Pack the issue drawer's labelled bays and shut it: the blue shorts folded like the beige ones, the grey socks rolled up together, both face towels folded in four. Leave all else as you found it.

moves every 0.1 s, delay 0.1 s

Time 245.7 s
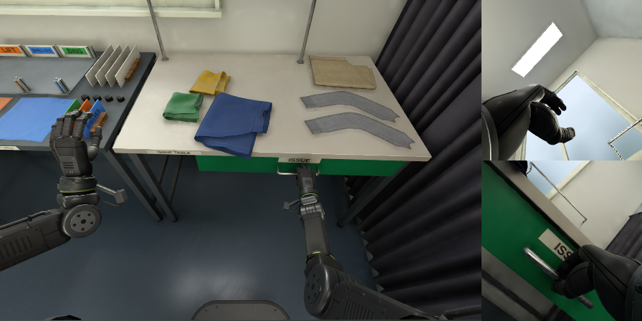C553 R555674368502571570502430571007t513528605i518548606m503548605r489551602l477549592e545619260 L419579337501497600500600503032t513483604i518438606m504438606r490438602l477436592e375570244 E500553

Rt500500499m500494500r500496500l500496500
Rt501512496i499493497m501497498r500491500l501496500
Rt503525489i498487494m501496496l501499500
Rt504533483i498484491m501493495r501495498l501498499
Rr502493497l501497499
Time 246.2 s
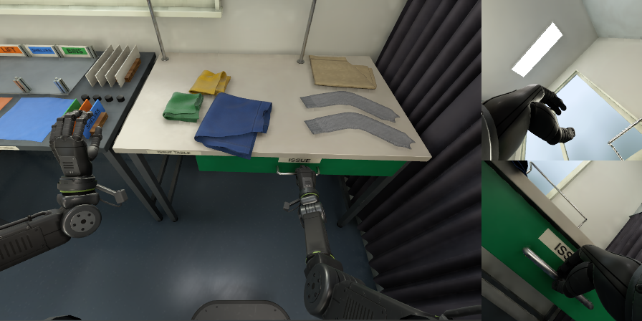C553 R555674368503571570502430571002t513530604i517544605m503545605r488546604l477545592e545619260 L419579337501497600500600503032t513483604i518438606m504438606r490438602l477436592e375570244 E500553

Rr502492497l501497499
Ri498485493r501494497
Rr501493497
hold
hold
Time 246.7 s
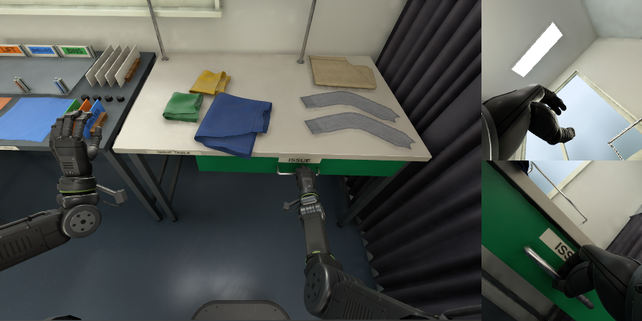C553 R555675368503571570502430571000t513531604i516544605m503544605r489545603l476545592e545619260 L419579337501497600500600503032t513483604i518438606m504438606r490438602l477436592e375570244 E500553

R501498494
R501498489e501505488
R500498485r502492496e502506482
R500498482e502507479
R500498479e503507477
R500498477e504507474
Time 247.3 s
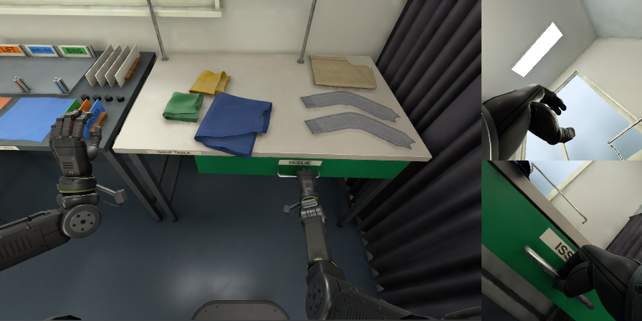C553 R555675364503571570501430571000t513531604i515544605m503544605r489545603l476545592e545620255 L419579337501497600500600503032t513483604i518438606m504438606r490438602l477436592e375570244 E500553

R500498474e505506472
R500498472e505506470
R500498470e505505468
R500498468t503530485m500494497l500497499e505504466
R499498465e505503464
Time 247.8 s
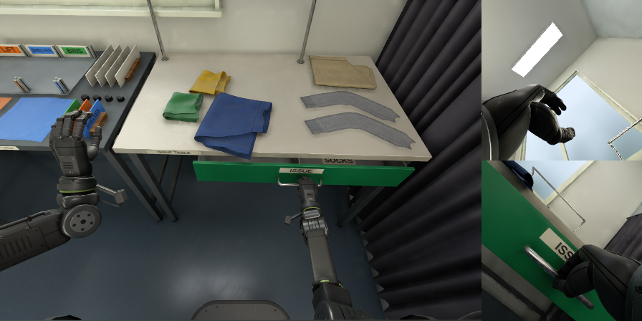C553 R555675354503571570501430571000t513531604i515544605m503544605r489545603l476545592e547623244 L419579337501497600500600503032t513483604i518438606m504438606r490438602l477436592e375570244 E500553

R499498462e505501463
R499498459e505500461
R499498457e504498460
R499499455e501496459
R499499453m501495498r501491495l501496499e498494459
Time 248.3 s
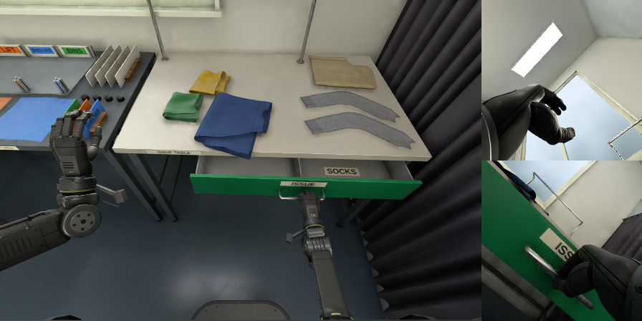C553 R554675340503571570501430571000t512531604i515544605m503544605r489545603l476545592e549623228 L419579337501497600500600503032t513483604i518438606m504438606r490438602l477436592e375570244 E500553

R499498451e496492458
R499499448e495489457
R499499445e495487456
R499499446e495485458
R499499460
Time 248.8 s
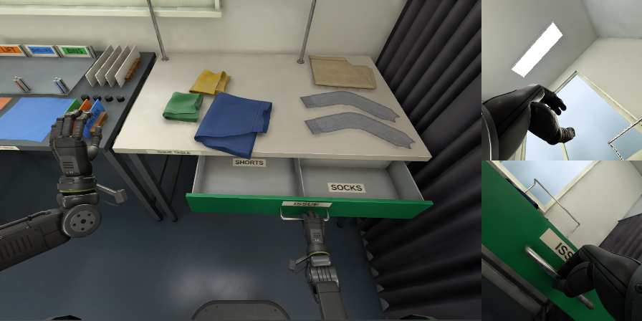C553 R554675320503571570501430571000t512531604i515544605m503544605r488545603l476545592e548620211 L419579337501497600500600503032t513483604i518438606m504438606r490438602l477436592e375570244 E500553

hold
hold
hold
hold
hold
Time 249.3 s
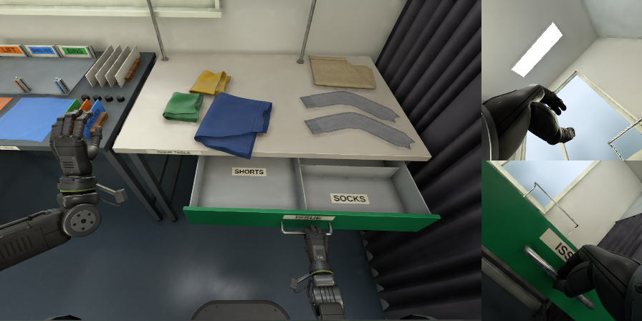C553 R553675310503571570501430571000t512531604i515544605m503544605r488545603l476545592e547617204 L419579338501497600500600503032t513483604i518438606m504438606r490438602l477436592e375570244 E500553

R500499488
R500499478
R500499469
R499499465
R499499465e498487477
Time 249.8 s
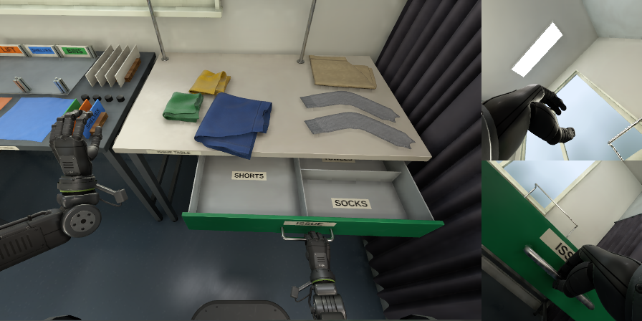C553 R553674304503571570501430571000t512531604i515544605m503544605r488545603l476545592e546615200 L419579337501497600500600503032t513483604i518438606m504438606r490438602l477436592e375570244 E500553

R499499466
R499499466
R499499468
R500499476t504529485i501486493m500497498r503490495l502496499
R500499486
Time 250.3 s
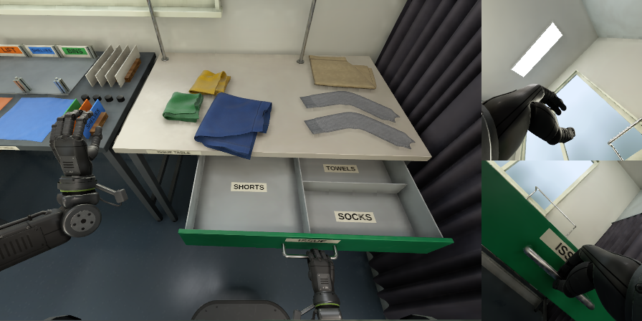C553 R552674291503571570501430571000t512531604i515544605m503544605r488545603l475545592e544610192 L419579338501497600500600503032t513483604i518438606m504438606r490438602l477436592e375570244 E500553

Ri500487494
Ri499489495r501491495
Ri499490496
hold
R500499496
R500499493i497491496r502490494l501495498
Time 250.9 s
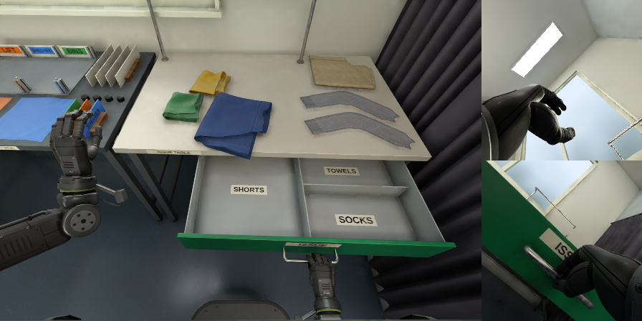C553 R552674289503571570501430571000t513531604i520544605m503544605r489545603l476545592e544609190 L419579338501497600500600503032t513483604i518438606m504438606r490438602l477436592e374570245 E500553

R499499489
R499499487
R500499488i499488495r501491494l502495498
hold
hold
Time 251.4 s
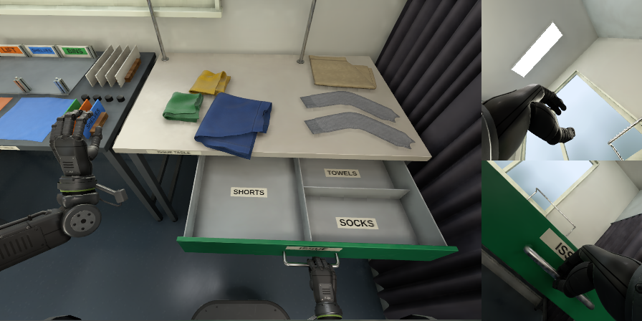C553 R552675286503571570501430571000t512531604i518544605m503544605r490545602l476545592e543607189 L419579338501497600500600503032t513483604i518438606m504438606r490438602l477436592e375570245 E500553

Ri498490496r501492495
hold
Ri498489495m501497499l503495498
R500498497t504528486i499488494
R500498494i500487494
R500498491m500497498r502491495l503496498
R500499488i499488495
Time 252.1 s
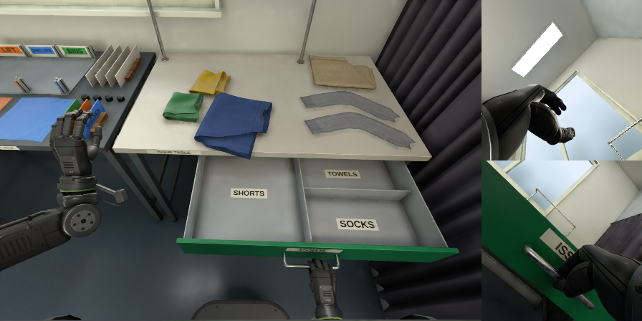C553 R552675285503571570501430571000t512531604i517544605m504544605r488546602l476545592e543607188 L419579338501497600500600503032t513483604i518438606m504438606r490438602l477436592e375570244 E500553

R499499487i497492497
Ri498491496l501497499
R500498494i500487494l502497499
Ri499488494
Ri497492496
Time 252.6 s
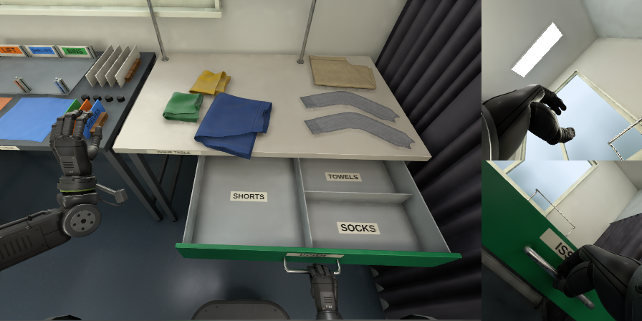C553 R552675282503571570501430571000t512532604i520544605m503544605r489546602l476546591e543606187 L419579338501497600500600503032t513483604i518438606m504438606r490438602l477436592e374570245 E500553

Ri495494498
Ri497492497
R500498496i498489496e503498497
R500498493i498489495
R500498489
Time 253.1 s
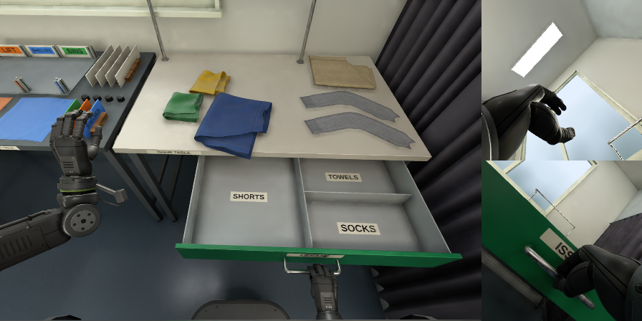C553 R552675282503571570502430571000t512532604i519544605m503544605r489546602l476546591e543606186 L419579338501497600500600503032t513483604i518438606m504438606r490438602l477436592e375570245 E500553

R500498487i498489495
R500498488i499488495
hold
hold
Rt505528486i498489495
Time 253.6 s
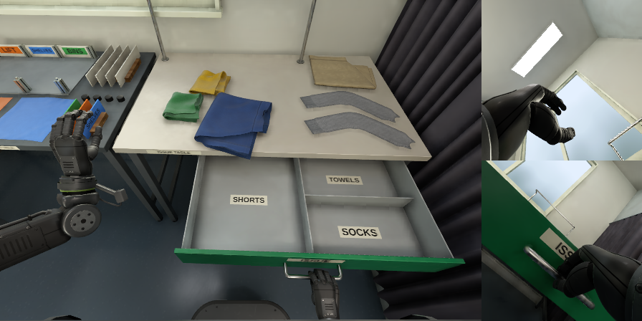C553 R552675278503571570502430571000t512532604i518544605m503544605r489546602l476546591e543604185 L419579338501497600500600503032t513483604i518438606m504438606r490438602l477436592e375570245 E500553

hold
hold
R500498494i500487494
R500498491
R500498488i500488494
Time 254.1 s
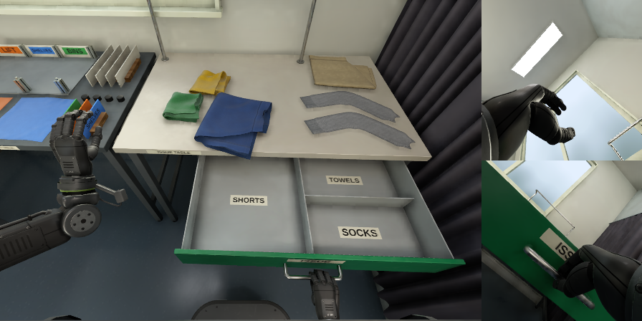C553 R552675278503571570502430571000t512532604i517544605m503544605r489546602l476546591e543604184 L419579338501497600500600503032t513483604i518438606m504438606r490438602l477436592e375570244 E500553

R499498487i498490495m500498499r502491495
R499498490i498491496
hold
Ri499489495
hold
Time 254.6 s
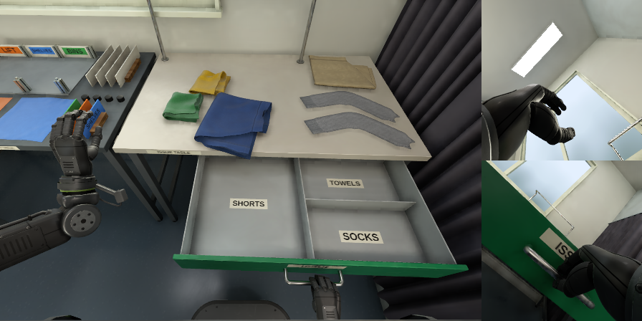C553 R552675275503571570502430571000t513532604i518544605m503544605r489546602l477546591e542603183 L419579338501497600500600503032t513483604i518438606m504438606r490438602l477436592e374570245 E500553

hold
R500498494
R500498491
R499498488
R499498487
R500498490t504527487
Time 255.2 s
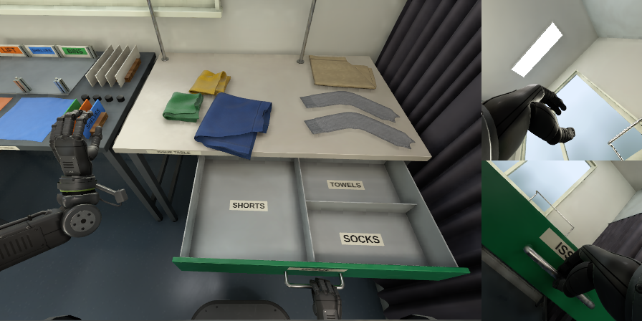C553 R552675272503571570502430571000t513532604i518544605m503544605r489546602l477546591e542602182 L419579338501497600500600503032t513483604i518438606m504438606r490438602l477436592e374570245 E500553

hold
Rr502491494
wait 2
R499498494r501492495
R499498490
R499498487
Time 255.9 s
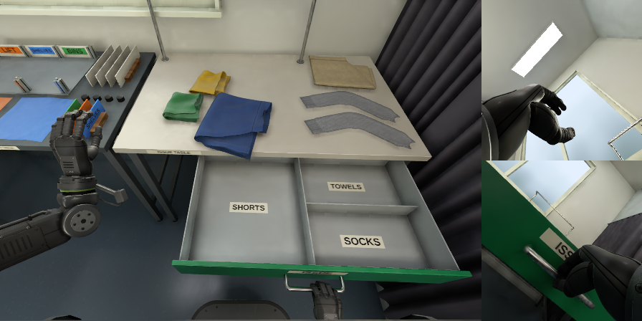C553 R552675271503571570502430571000t513532604i518544605m503544605r490546601l477546591e542601181 L419579338501497600500600503032t513483604i518438606m504438606r490438602l477436592e374570245 E500553

R499498487r500492495
R499498490t505527487i499489496
hold
Ri499489495
hold
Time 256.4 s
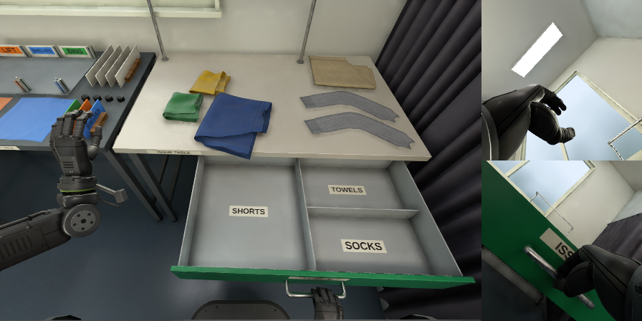C553 R551675267503571570502430571000t513532604i517544605m503544605r489547601l476546591e541600180 L419579338501497600500600503032t513483604i518438606m504438606r490438602l477436592e374570245 E500553

Ri500488495
R500498498r501493496
R500498496i499490496
R499498493i497492497
R499498489i497492496e501495495
R499498487i498489495
